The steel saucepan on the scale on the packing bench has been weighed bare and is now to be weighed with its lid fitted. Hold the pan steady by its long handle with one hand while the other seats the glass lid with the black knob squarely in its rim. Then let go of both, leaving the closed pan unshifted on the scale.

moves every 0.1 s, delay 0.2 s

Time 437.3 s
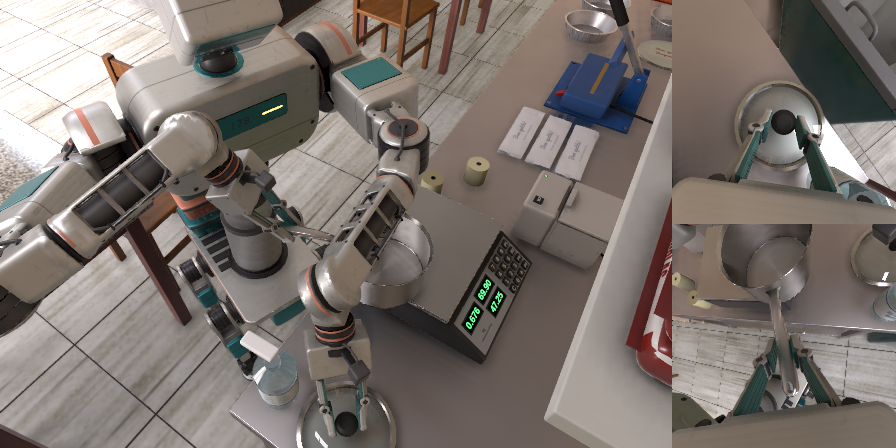C551 R480673385549587503474518405023e389634326 L509704306510587451402500479039e536648415

L524442506500499500500
L523439509500497500500
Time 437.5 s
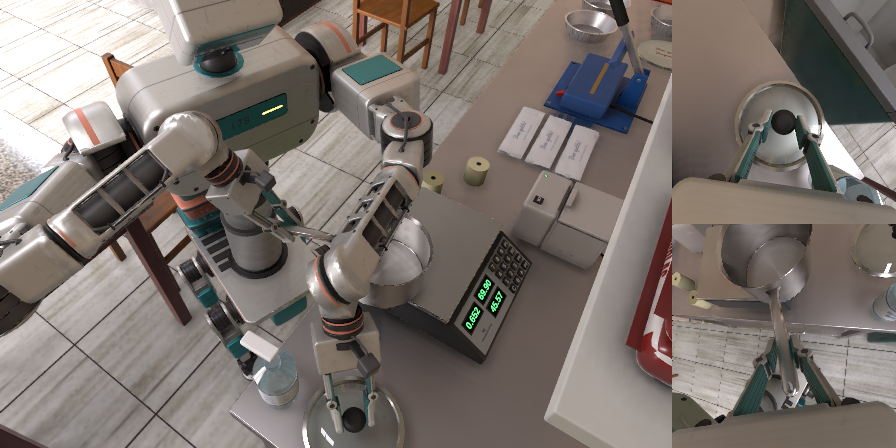C551 R480673385549587503474518405023e389634326 L513697306510587451402500479039e537645416

L521437513499496500500
L517438519499495500500
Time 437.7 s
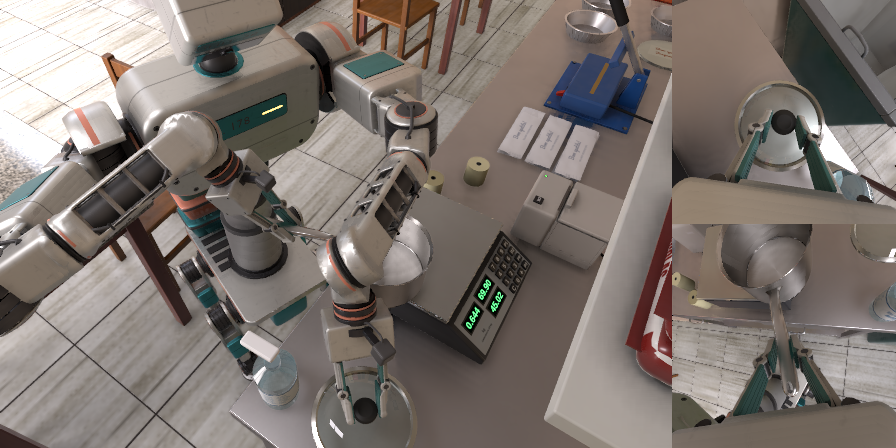C551 R480673385549587503474518405023e389634326 L517687307510587451402500479039e539640417

L514438525500494500500
L509441531500493500500
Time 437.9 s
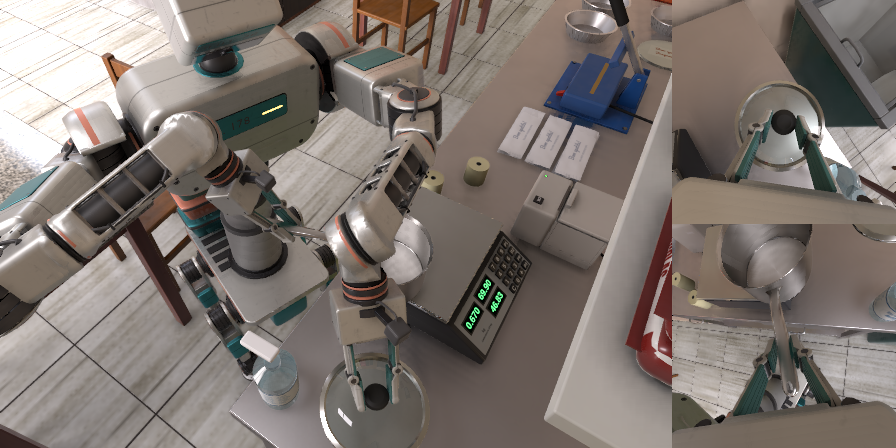C551 R480673385549587503474518405023e389634326 L521676309512587451403500476039e540634419

L506445537500493500500
L504453545500494499500
